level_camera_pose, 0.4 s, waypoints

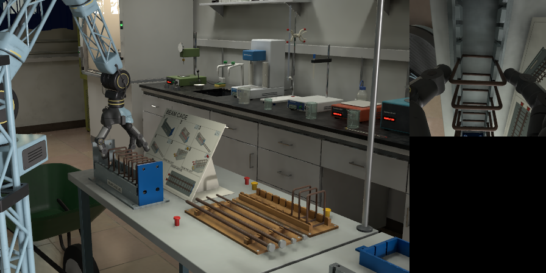R -336 492 1879, -3 100 6, 83 -1 56, 77, tips 0 -51 176, 30 110 168, 0 49 178, -30 111 168. Base. Camera 621, 0 23 97, 100 0 0
R416623720497600506583499556077t500500500i500500500m500500500r500500500 B500500500

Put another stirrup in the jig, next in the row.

R416619720497600506583499556082t500496500i500499500m500503500
